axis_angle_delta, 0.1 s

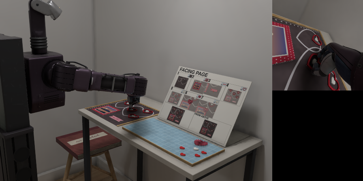R 591 33 11, 2 1 -100, 80 60 2, 11, tips 14 22 90, 14 56 92, 5 36 62, -9 34 54, -18 33 49. Base. Camera -481 -1122 564, 67 69 -27, 72 -69 1

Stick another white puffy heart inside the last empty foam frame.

position: 0.4 -0.2 -0.3; gripper: 0.6; thumb: 0.0 0.3 0.0; index: 0.1 -0.4 0.0; middle: 0.0 0.0 0.1; ring: 0.0 -0.1 0.2; little: 0.0 0.0 0.0
base: 0.0 0.0 0.0
